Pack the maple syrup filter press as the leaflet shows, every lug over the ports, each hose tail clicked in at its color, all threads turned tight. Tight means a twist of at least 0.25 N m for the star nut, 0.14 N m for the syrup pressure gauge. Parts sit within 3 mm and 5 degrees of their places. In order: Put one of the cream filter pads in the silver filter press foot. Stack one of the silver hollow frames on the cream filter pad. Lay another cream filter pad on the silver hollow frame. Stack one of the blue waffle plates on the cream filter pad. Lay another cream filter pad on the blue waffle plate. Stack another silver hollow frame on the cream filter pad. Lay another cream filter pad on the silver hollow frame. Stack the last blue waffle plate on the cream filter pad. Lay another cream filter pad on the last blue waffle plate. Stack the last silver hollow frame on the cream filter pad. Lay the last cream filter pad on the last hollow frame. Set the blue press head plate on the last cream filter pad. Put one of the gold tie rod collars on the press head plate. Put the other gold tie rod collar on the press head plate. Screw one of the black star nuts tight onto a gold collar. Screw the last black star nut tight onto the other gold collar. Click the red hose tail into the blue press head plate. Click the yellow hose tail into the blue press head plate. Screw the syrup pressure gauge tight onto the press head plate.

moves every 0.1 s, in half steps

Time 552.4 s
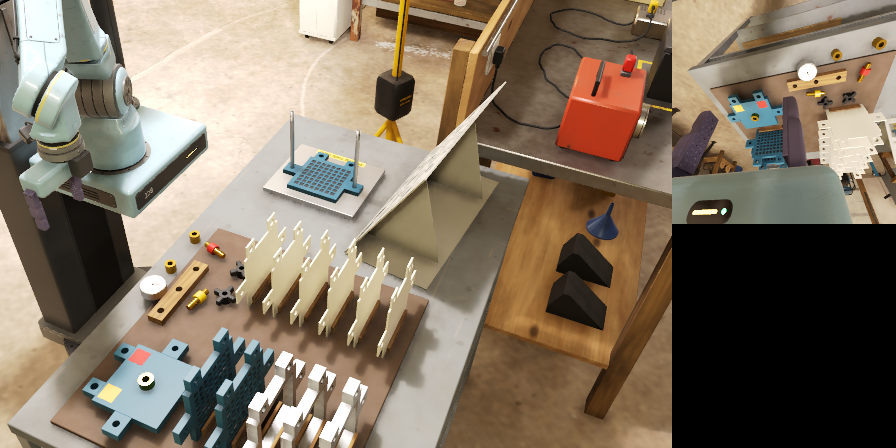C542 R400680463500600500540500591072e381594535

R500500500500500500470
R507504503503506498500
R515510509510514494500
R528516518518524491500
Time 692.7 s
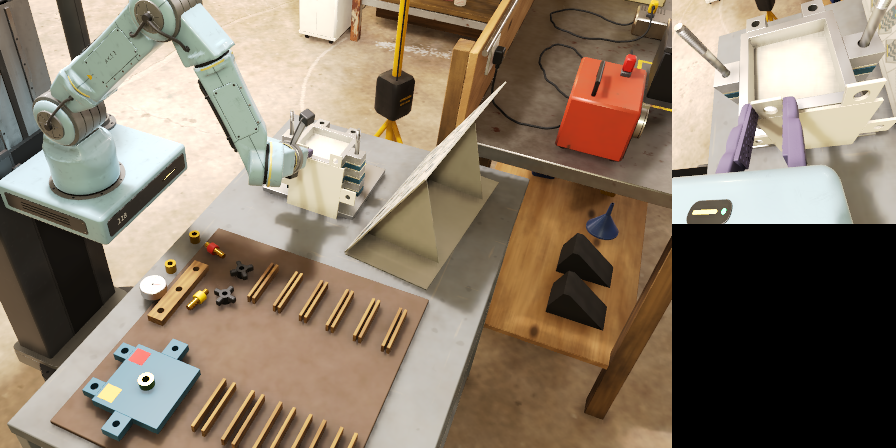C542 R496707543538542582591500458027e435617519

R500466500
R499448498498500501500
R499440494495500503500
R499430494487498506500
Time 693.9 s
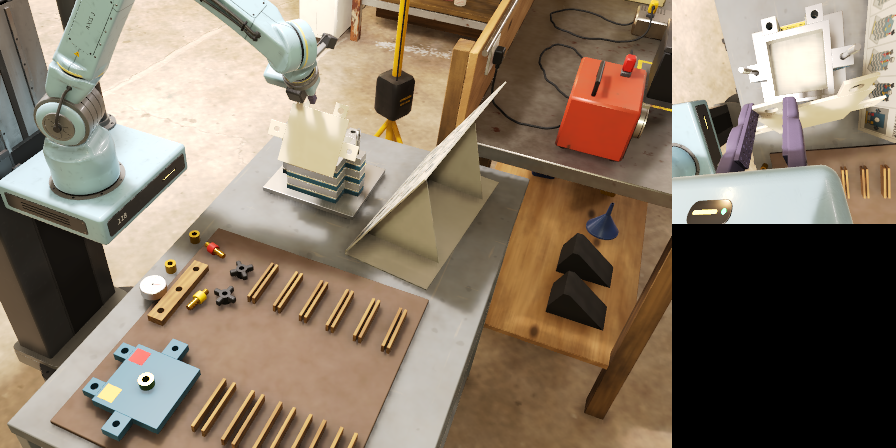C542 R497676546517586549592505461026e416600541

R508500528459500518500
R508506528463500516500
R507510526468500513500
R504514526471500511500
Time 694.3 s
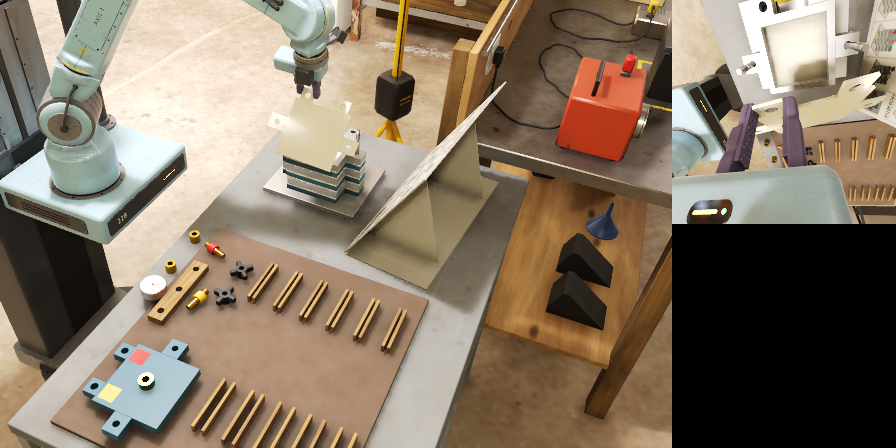C542 R498677552506597524591504460026e418601551

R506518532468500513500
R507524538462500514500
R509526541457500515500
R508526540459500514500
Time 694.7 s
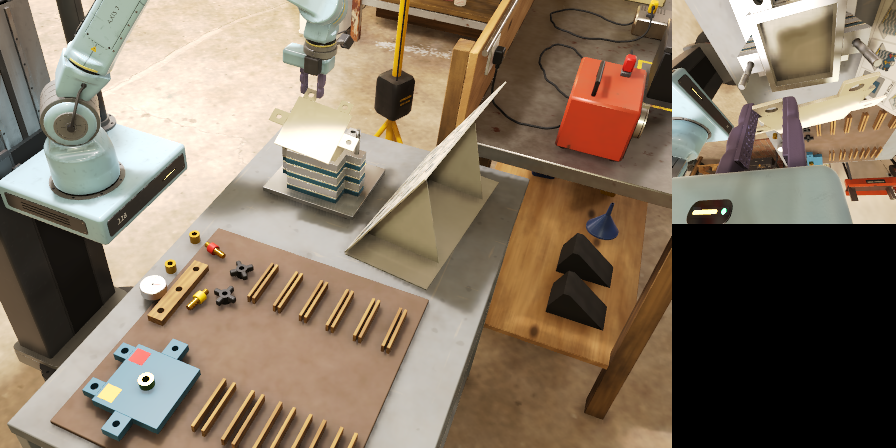C542 R500682560495600495591502459026e424605562

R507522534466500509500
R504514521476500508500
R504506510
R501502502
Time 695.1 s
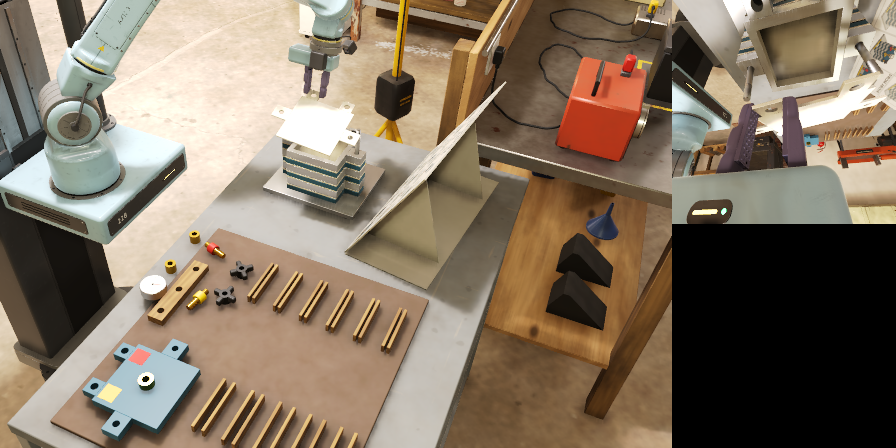C542 R501685564491598481591500459026e428610571

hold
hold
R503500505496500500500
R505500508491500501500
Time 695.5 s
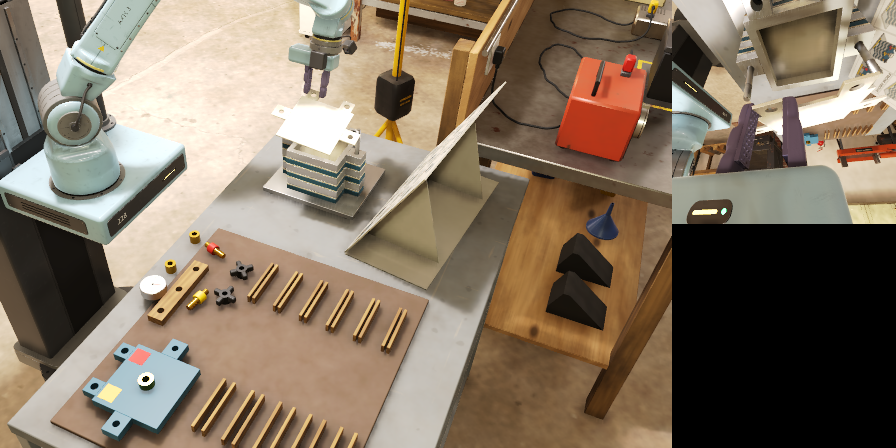C542 R501685565491597479591500459026e428610571

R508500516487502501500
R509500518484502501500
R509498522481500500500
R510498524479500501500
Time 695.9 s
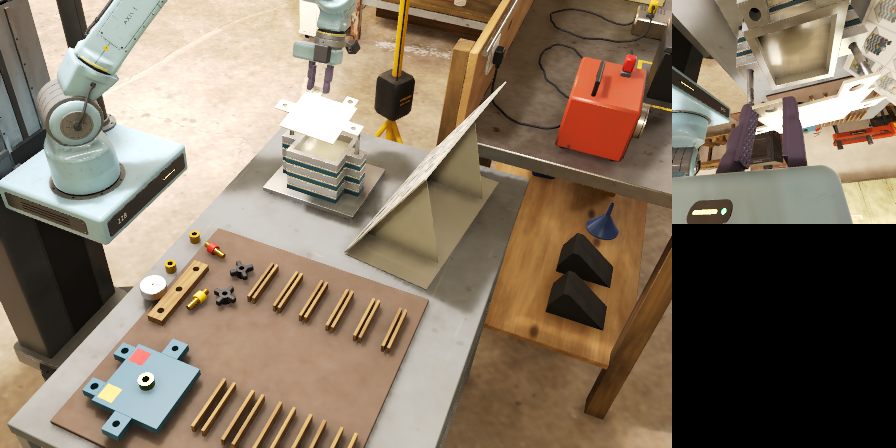C542 R503685569490594467591495458026e430614577

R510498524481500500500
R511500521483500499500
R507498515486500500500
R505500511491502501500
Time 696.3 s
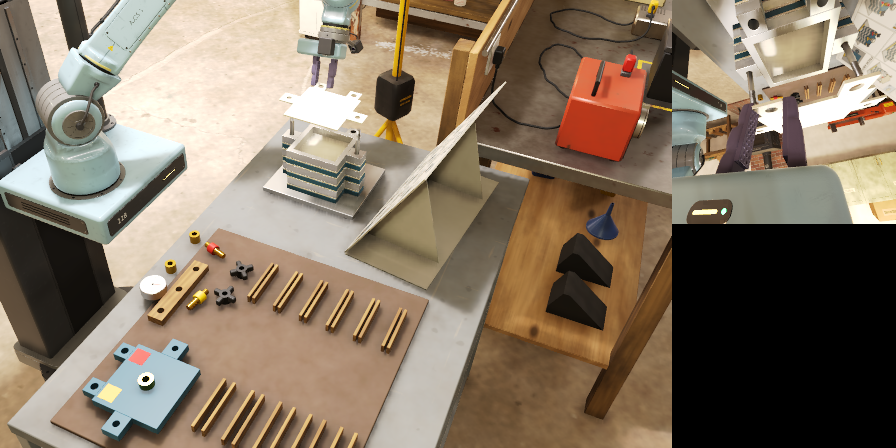C542 R505684573490589456591490459026e431618584

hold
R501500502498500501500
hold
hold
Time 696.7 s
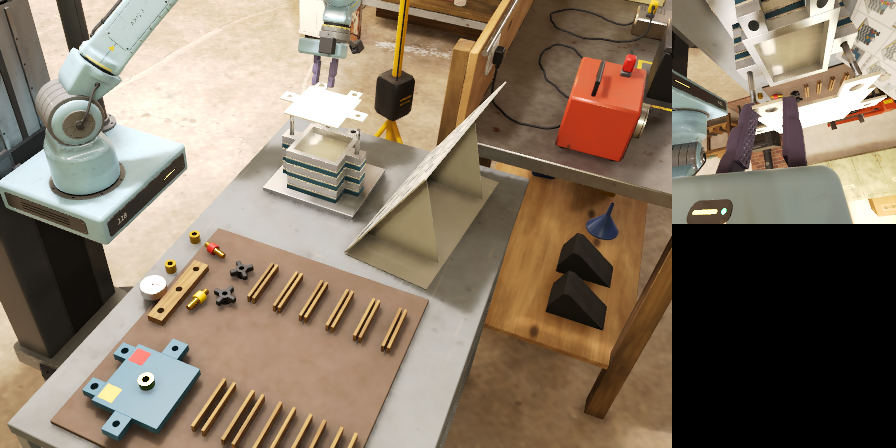C542 R505684574490589455590490459026e432619585

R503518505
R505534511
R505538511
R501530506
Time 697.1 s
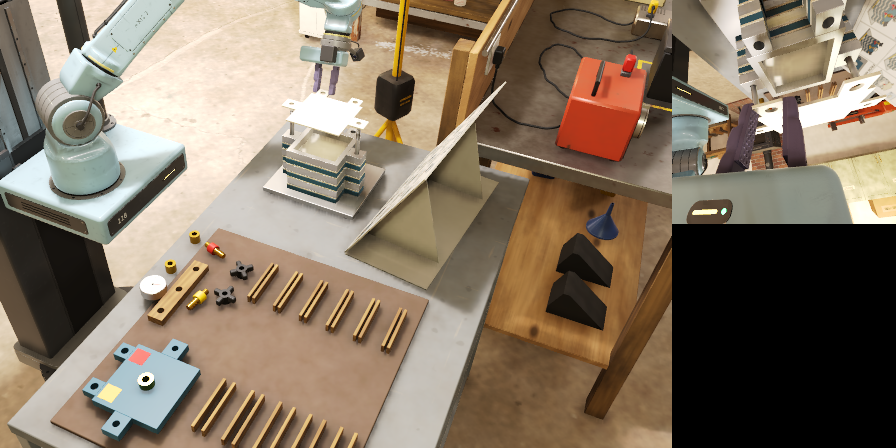C542 R506691576490589455590490459026e434622587

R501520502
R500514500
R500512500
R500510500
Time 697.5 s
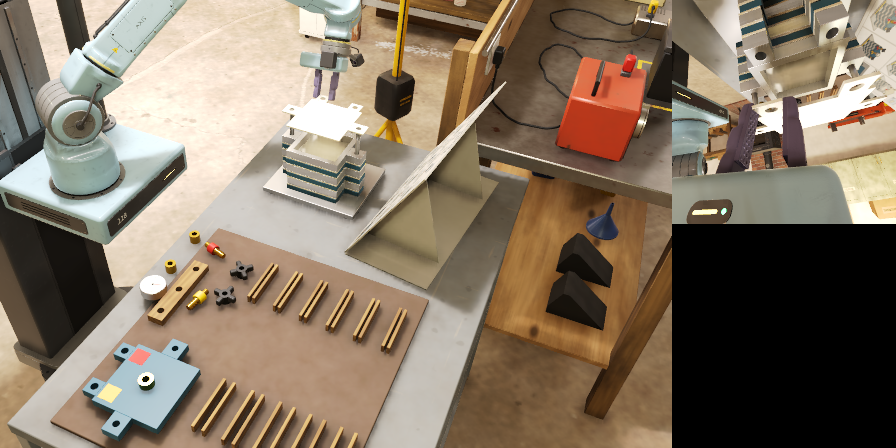C542 R506694576489589455590490459026e435623587

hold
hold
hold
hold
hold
